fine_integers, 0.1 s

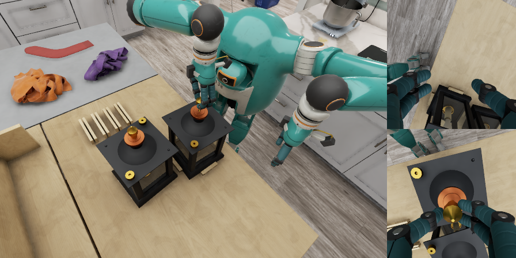R 419 2 315, 0 3 -100, 53 85 2, 18, tips 0 -18 145, 12 17 146, -12 17 146. L 422 277 267, 0 0 -100, 100 0 0, 59, tips 0 38 145, 12 -38 147, -12 -37 147. Base. Camera 827 197 770, -53 -27 -80, -53 85 7
41940,187,31549,-8596,-30093,-370,1826,0,-1844,14487,1152,1733,14623,-1151,1652,14610,42205,27659,26695,22241,22172,38,5915,0,3844,14513,1152,-3812,14658,-1152,-3750,14668,0,0,0

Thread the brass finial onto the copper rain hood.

41923,291,30679,-8328,-30146,-437,361,0,134,13598,1151,152,14038,-1152,77,14023,42222,27676,26742,22239,22170,44,5945,0,3908,14491,1151,-3867,14640,-1151,-3786,14672,5,0,0
